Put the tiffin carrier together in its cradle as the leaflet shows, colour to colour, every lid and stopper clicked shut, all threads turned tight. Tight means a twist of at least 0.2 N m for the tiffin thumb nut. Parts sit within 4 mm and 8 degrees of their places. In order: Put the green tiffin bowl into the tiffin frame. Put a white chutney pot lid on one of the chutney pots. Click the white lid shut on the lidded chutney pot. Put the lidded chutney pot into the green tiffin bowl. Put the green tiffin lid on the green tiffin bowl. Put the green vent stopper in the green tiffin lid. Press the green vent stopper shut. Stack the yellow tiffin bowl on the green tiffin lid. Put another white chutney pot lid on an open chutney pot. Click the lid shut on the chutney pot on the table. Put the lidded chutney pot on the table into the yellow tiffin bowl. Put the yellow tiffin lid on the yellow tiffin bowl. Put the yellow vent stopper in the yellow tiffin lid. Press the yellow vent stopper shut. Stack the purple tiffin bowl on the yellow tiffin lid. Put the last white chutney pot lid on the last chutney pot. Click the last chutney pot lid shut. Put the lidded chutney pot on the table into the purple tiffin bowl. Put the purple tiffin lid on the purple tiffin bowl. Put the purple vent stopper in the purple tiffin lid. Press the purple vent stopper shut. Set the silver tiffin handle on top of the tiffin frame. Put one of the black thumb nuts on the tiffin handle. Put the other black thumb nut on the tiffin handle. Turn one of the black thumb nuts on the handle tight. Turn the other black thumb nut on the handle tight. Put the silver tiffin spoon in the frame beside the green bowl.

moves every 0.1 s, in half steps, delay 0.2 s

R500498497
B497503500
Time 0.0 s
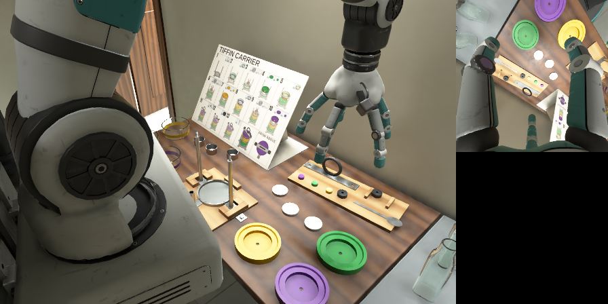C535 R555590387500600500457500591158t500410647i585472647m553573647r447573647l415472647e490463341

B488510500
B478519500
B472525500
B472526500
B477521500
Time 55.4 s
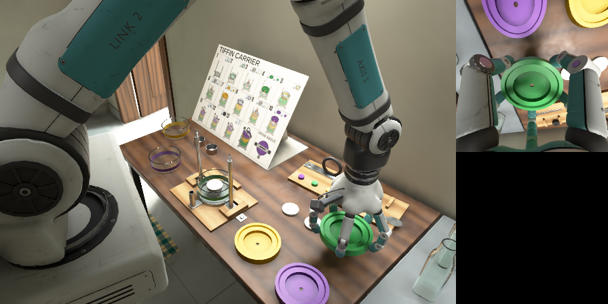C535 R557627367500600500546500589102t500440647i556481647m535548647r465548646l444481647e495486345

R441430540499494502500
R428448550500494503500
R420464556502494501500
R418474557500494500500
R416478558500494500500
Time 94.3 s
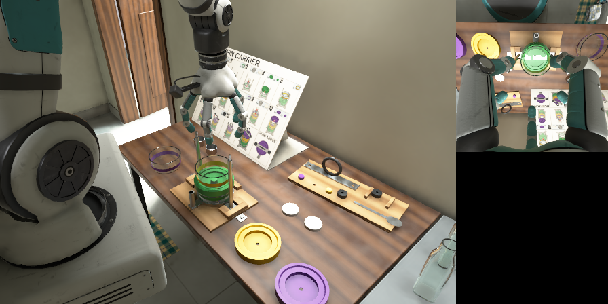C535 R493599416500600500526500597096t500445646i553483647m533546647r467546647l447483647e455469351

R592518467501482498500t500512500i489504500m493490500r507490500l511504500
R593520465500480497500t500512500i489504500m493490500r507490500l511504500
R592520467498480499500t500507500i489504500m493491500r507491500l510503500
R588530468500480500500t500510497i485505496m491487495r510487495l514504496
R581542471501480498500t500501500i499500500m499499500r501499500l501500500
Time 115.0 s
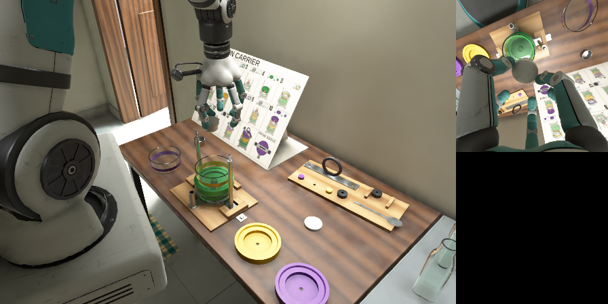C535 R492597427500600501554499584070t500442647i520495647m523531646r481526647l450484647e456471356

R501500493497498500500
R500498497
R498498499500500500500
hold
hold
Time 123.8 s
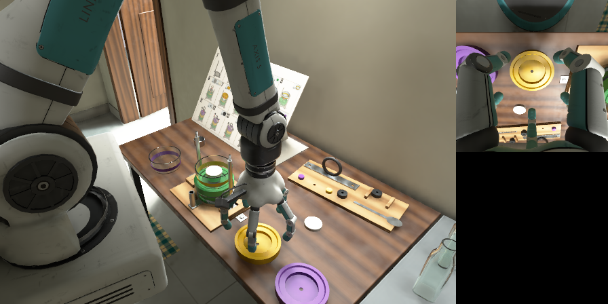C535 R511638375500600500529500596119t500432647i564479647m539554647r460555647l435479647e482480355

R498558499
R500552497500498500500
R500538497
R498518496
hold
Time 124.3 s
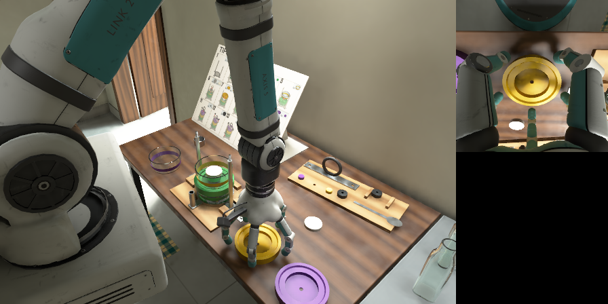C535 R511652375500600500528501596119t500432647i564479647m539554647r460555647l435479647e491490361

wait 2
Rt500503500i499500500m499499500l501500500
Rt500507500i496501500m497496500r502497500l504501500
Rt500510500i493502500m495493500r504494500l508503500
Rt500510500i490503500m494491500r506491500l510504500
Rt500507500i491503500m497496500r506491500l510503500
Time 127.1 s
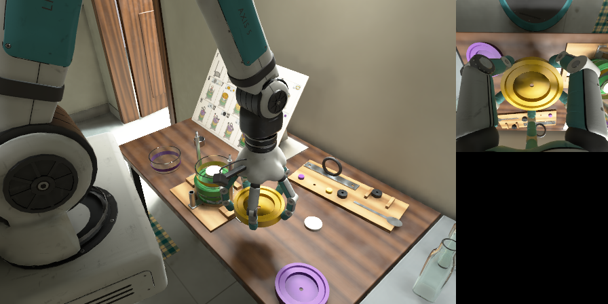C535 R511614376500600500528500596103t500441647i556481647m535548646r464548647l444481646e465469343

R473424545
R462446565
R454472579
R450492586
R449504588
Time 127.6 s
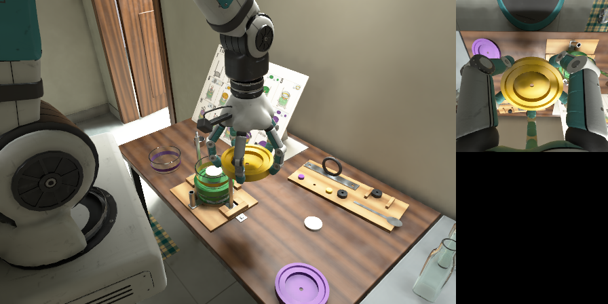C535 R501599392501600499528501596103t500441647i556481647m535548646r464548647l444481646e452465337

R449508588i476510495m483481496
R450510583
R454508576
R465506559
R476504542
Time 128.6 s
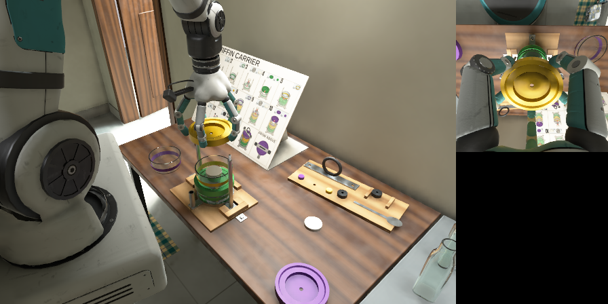C535 R486601419500600500528500596103t500441647i556481647m535548646r464548647l444481646e453469352

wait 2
R501514496
R501532496
R501552496
R500566497
R500574497
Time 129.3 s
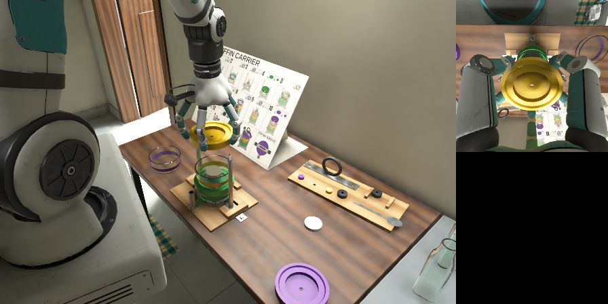C535 R486606419500600500528500596103t500441647i556481647m535548646r464548647l444481646e455471357

R500572497
R500556497
R498538499
R498526499
R498520496
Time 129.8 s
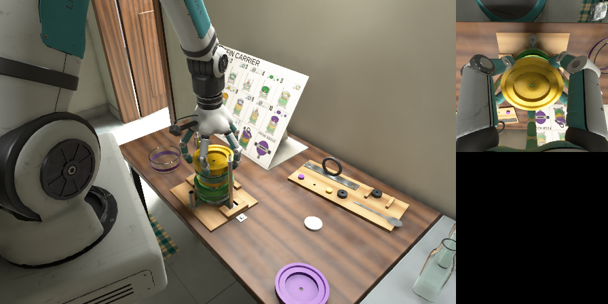C535 R486624419500600499528501596103t500441647i556481647m535548646r464548647l444481646e461478368

R500510497
hold
hold
Rt500518497i470512493m479475493r521476493l531512493
R498502499t500533491i452518481m468459481r532460482l549518481
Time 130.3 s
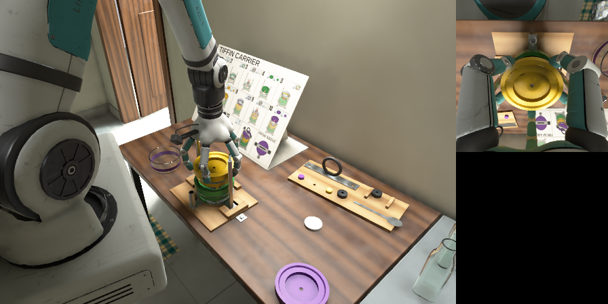C535 R486628419500600500528500596102t500442646i555482646m535548646r464548646l444482646e462479370

R498506499t500543485i441521470m462450470r539451471l559521470
R498512499
R498516499r539450470l559520470
R500522500t500542486i441519471m463449471r537450471l559519471
R500528500
R498532499
hold
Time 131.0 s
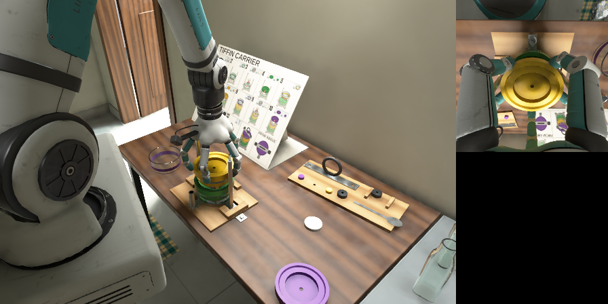C535 R486629419500600500528500596101t500442646i555482646m535547646r464547646l444482646e463480371

hold
hold
R500514497t500523496i466511492m479471492r521472492l534511492
R500500497t500501500i500500501m500500501r500500501l500500501
R498500499t500499500
R500500497i501500500m500501500r500501500l500501500
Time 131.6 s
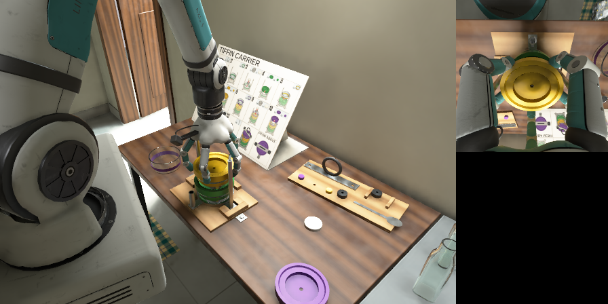C535 R486628419500600500528500596104t500440646i556481647m536548646r463548646l443481646e462480370

Rt500501500l501500500
Rt500500499m500500499r500500499l500501500
Rt500496500i503499500m502503500r498503500l497499500
R500496497t500493500i507498500m504505500r496505500l493498500
R500482497t500494501i507498500m504506501r497506501
R498462499t500497501i504499500m501503500r499503500l497499500
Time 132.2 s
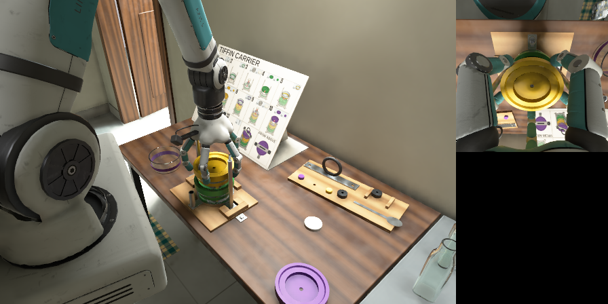C535 R486628419500600500528500596112t500436646i560480646m538552646r461551646l440480646e462479370

R498434499i501500500r501500500
R500412497t500501500i499501500m499499500r501499500
R500402497t500501500
R500404497
R498422499
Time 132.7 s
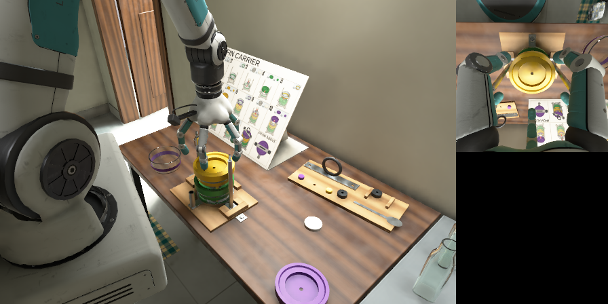C535 R486610419500600500528500596117t500433646i564479646m539554646r461554647l436479646e456471358

R498444499
R498472499
hold
R500500497
hold
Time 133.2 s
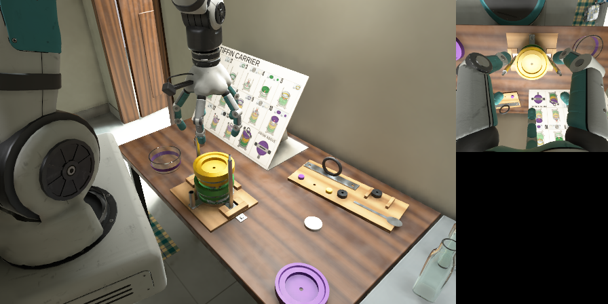C535 R486597419500600500528500596117t500434646i563479646m539554647r461554647l436479646e452468350

hold
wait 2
R518506497500498500500t500503500i496501500m498497500r502497500l504502500
R538514498500496500500t500506500i493502500m496494500r504494500l507503500
R561524498500492500500t500510500i490503500m494492500r506492500l510504500
R578532496500488500500t500510500i489504500m493491500r507491500l511504500
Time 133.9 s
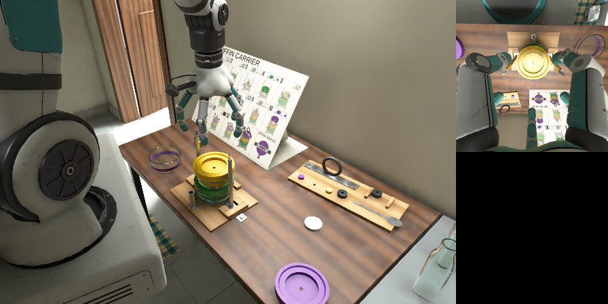C535 R492600419500600500526500597109t500437646i559481646m537550646r463550647l441481646e454469352

R590536494500484500500i489504500m493490500r507491500l512503500
R595538495501480498500t500505500i489504500m493490500r507490500l512503500
R595538495501478498500t500506500i489504500m493490500r507490500l511503500
R593538493500476497500t500509500i489504500m493490500r507490500l511504500
R593538493500476497500t500511500i489504500m493490500r507490500l511504500
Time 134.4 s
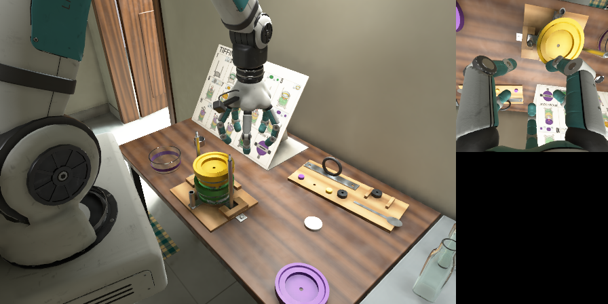C535 R517610418499600500509500600079t500449647i543486647m527537647r473537647l457486646e468476361

R595536495501476498500t500511500i489503500m493490500r507490500l511504500
R595536495501476498500t500511500i489503500m493490500r507490500l511504500
R593538496501478498500t500511500i488503500m493490500r507490500l511504500
R593538496501478498500t500512500i488504500m493490500r507490500l511504500
R592540495500480497500t500512500i490503500m496496500r504496500l510503500
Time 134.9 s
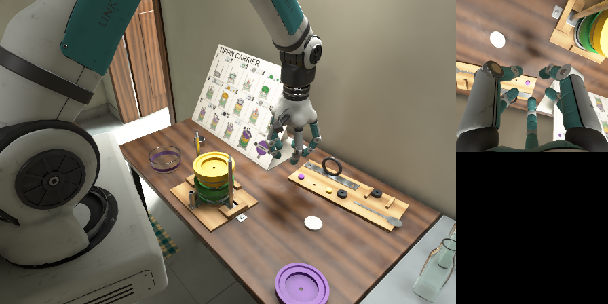C535 R543621417499600500486500599045t500466647i528491647m517523647r483523647l472491647e485488366

R588540494500482497500t500512500i495502500m496496500r504495500l505501500
R579542495501486498500t500505500i497501500m498497500l504501500
R558538496501490498500t500505500
R534530497501494498500t500506497i489504495m494491495r507491495l511504495
R513514497t500501500i499500500m499499500r501499500l501500500
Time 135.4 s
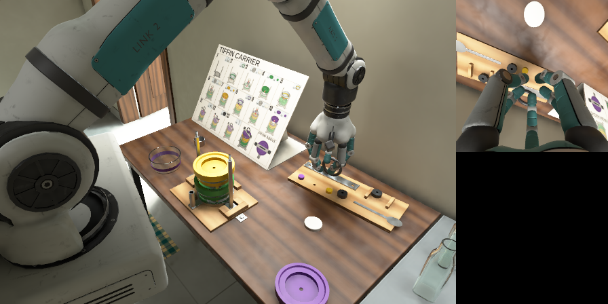C535 R562632416499600500473500596027t500478647i520493647m513517647r487517647l480493647e499504369

R503504497t500500501i501500500
R498498499t500498501
hold
Rm501501500r499501500
hold
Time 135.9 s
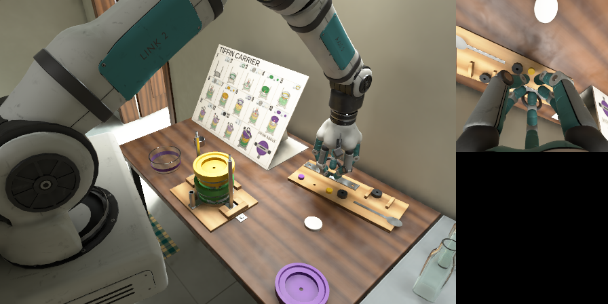C535 R564634417500600500472500596025t500479646i520494646m512516647r488516647l481494647e501506370

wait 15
R501516496
R502536494
R501556496499500502500
R500562497
R498554496
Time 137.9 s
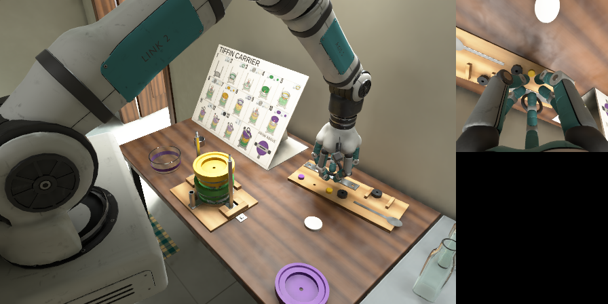C535 R565639416500600500472500596025t500479646i520494646m512517647r488517647l481494647e503511371

R500534497
R500516497
hold
hold
Rt500503500i497501500m498497500r502497500l503501500
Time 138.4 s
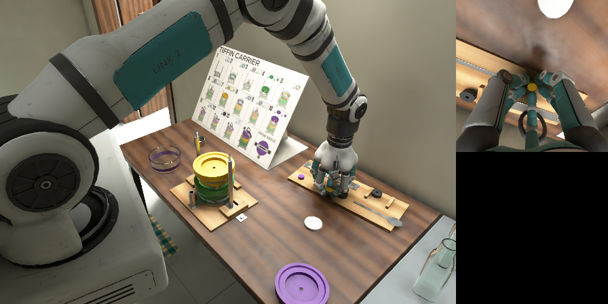C535 R565650416500600499472500596025t500479646i520494646m512516647r488516647l481493647e505516373

Rt500504500i496501500m497496500r503496500l505502500
Rt500504500i496501500
Rt500504500i495501500m497496500r503496500l505502500
Rt500504500i495502500m497496500r503496500l504502500
Rt500504500i495502500l501501500
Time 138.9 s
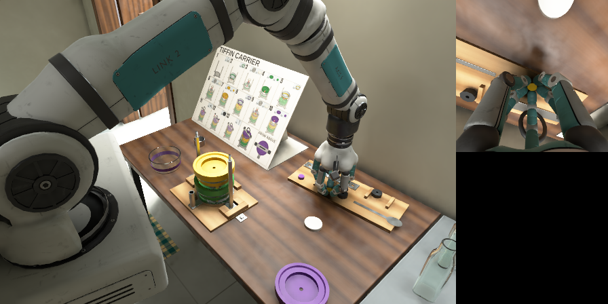C535 R565650416500600500472500596016t500484646i516495647m510513647r491513647l485495647e505516373

Rt500501499i497501498m498497498r502497498l503501498
Rt500503497i494502495m496494495r504494495l508502495
hold
Ri494502497m496495497r504495497l507502497
Rl506502497
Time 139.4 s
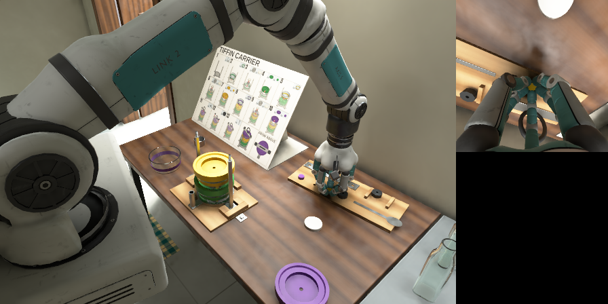C535 R565650416500600500472500596013t500485646i514495646m509511646r492511646l487495646e505517373

Rr503496498
Rt500503499i494502497r503496497
R498490499
R498472499
R488450498
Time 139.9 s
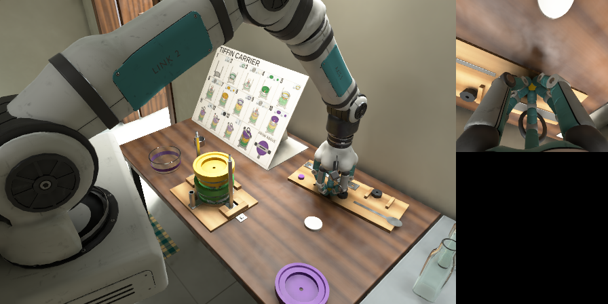C535 R565649416499600499472500596013t500485646i514495647m509512647r492511646l487495647e505516373

R473434498500506500500
R452430499500512500500
R430436500500514500500
R416444501500516500500
R409452501500520500500
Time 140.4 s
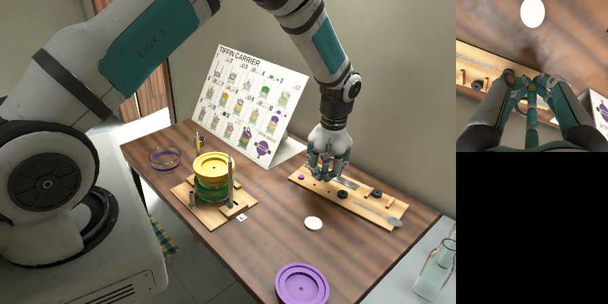C535 R555634416500600500479500598013t500485646i514495647m509512647r492511646l487495647e496501370

R406456501500520500500
R406456501499522502500
R406456501500522503500
R406456501502522501500
R406456501500522500500
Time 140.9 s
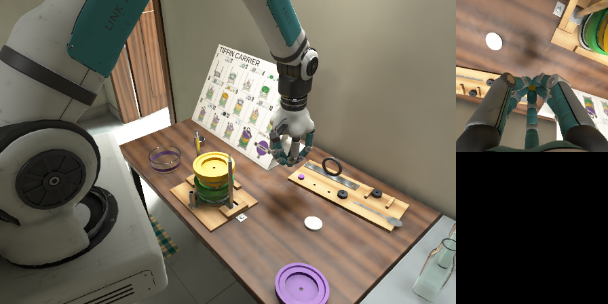C535 R530622417500600499499501600013t500485646i514495647m509512647r492511646l487495647e480485367

R406456501499522502500
R406458501500522503500
R409458501500520503500
R409460501500518500500
R411464502500514500500
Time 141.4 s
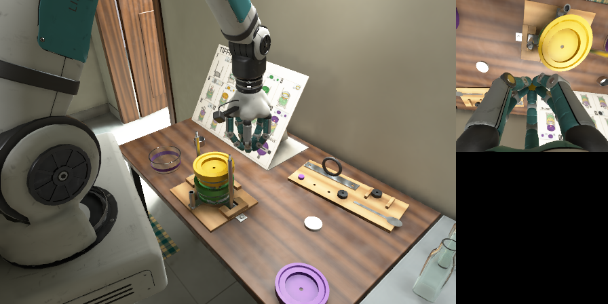C535 R504610418500600500519500598013t500485646i514495647m509512647r492511646l487495647e464474360

R425476500500510503500
R446494500500508503500
R470502499
R488502498i493501497m497495497l506503497
hold
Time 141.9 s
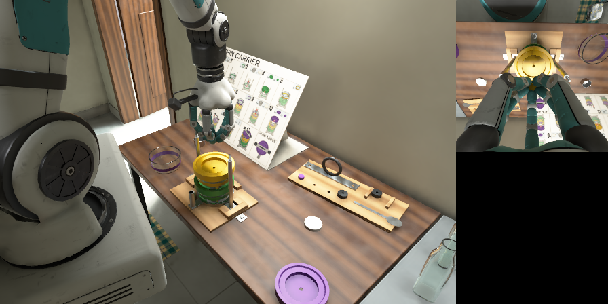C535 R487606419500600499528501596013t500485646i514495647m509512647r492511646l487495647e455470355

R500498497
hold
hold
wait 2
R498518499
R500540500
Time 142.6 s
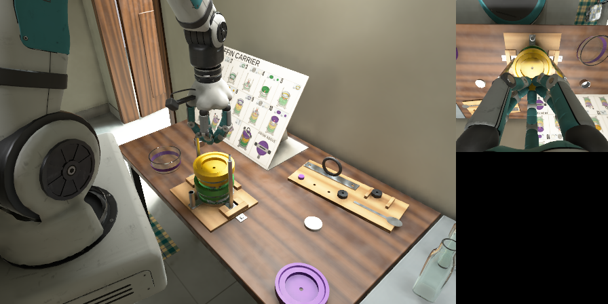C535 R486606419499600500528501596013t500485646i514495647m509511647r492511646l487495647e455470355

R500562500i494502496r502497498l507502496
R501574498
R500568497
R500550497
R498530496
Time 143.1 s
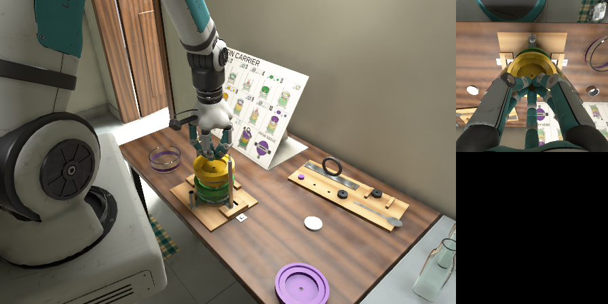C535 R487624419499600499528501596013t500485646i514495646m509511647r492511646l487495646e460477366

R498518496
hold
hold
R500500497
hold
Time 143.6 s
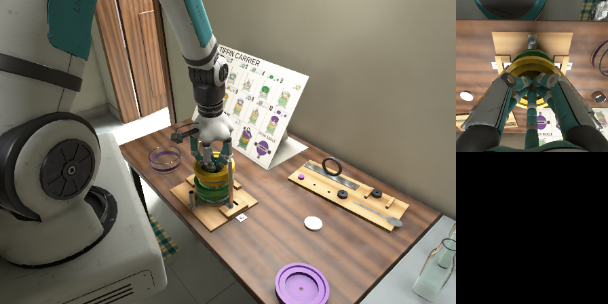C535 R487627419499600500528501596013t500485646i514495646m509511647r492511646l487495646e462479370

Ri495502498m497496498r502497499l505501498
Rt500501499i498501499m499499499r501499499l502500499
Rt500499500i501500500m500501500r500501500l499500500
hold
Rt500499500m501501500r499501500l499500500
Rt500499500i501499500r499501500l499500500
Rt500497500i502499500m502502500r498502500l498499500
Rt500498500i503499500l498499500
Rt500499500i501500500
hold
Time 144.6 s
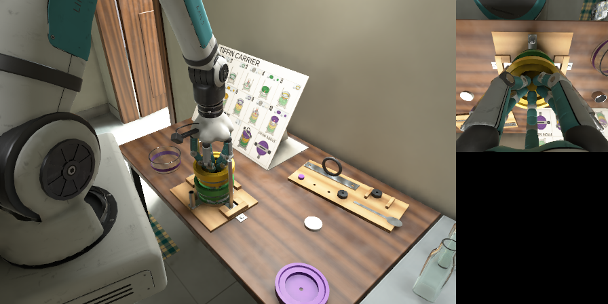C535 R487627419499600500528501596020t500481646i518494646m511514646r490514646l484494646e462479370

R498496499m501501500
R498486499
R498476499m501502500r500501500l498500500
R500482497i501500500m500501500
R500492497t500499500r499501500
hold
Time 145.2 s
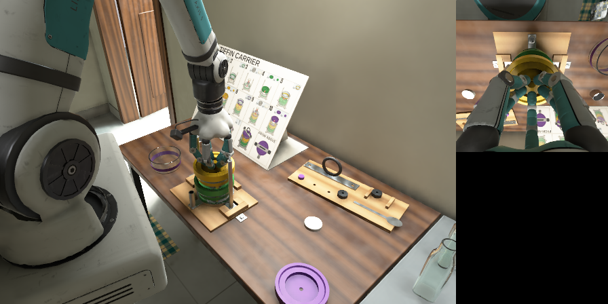C535 R486624419500600500528501596021t500482646i517494646m512515647r489515646l482494647e461477368

hold
Rt500503500i497501500m498497500r502497500l503501500
Rt500504500i496502500m497496500l505501500
Ri496502500r503496500
Rt500504500i495502500m497496500r503496500l505502500
Rt500504500i495501500m497496500r503496500l505502500
Rt500504501i495501500m497496500r503496500l505502500
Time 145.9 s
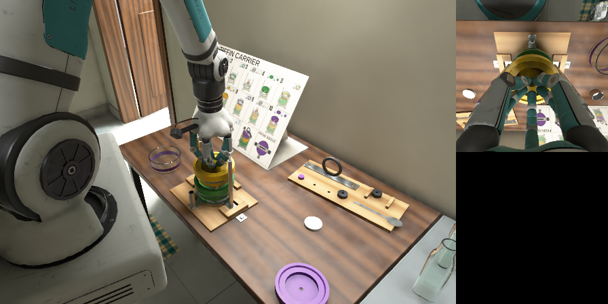C535 R487624419499600500528501596014t500485646i514496647m509512647r491512647l486495647e461477368

Rt500504501i495502500m497495500r503496500l506502500
Rt500505500i494502499m496495499r503495499l507502500
Rt500506499i493503501m495493501r504494501l508503501
Rt500507499i492503501r505493501
R500504497t500506497i492503496m495493495r505493496l510503496
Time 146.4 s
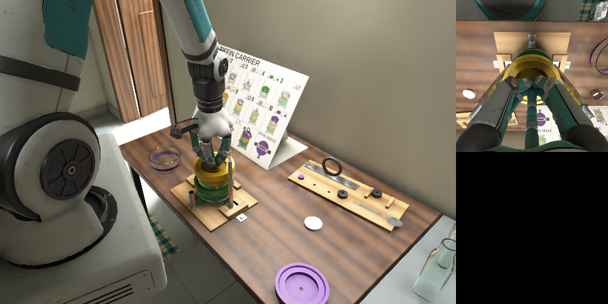C535 R486624419499600500528501596006t500489648i510497649m506509649r493509649l490497650e461477368

R500514497t500508496i490503493m493490494r506491493l513504495
R498522496t500509495i489504494m492489494r507491493
R498528496t500508496m493490496
R498532496t500512494i482506492m489485492r510486491l518506491
Rt500522486i469510479m480473479r518474479l532511479
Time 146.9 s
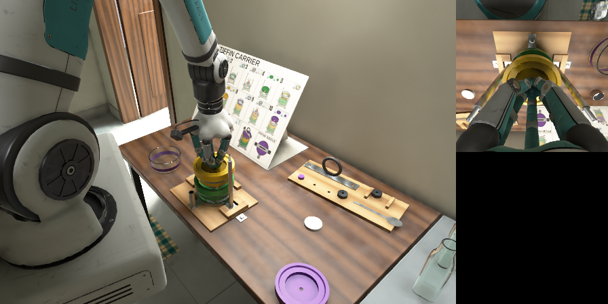C535 R487625419500600500528500596004t500490648i510497650m506508651r494509650l492497651e462478369

Rt500530478i458514464m473463464r525465465l544515464
Ri458514463m473463463r525465464l545515463
R499534494r525466465
R499524494t500525482i463513469m477468469r522470470l540513468
R499506494t500509491i482506484m489485485r511486485l520506485
R499474494t500490498i507498495m505507496r496506495l493498495
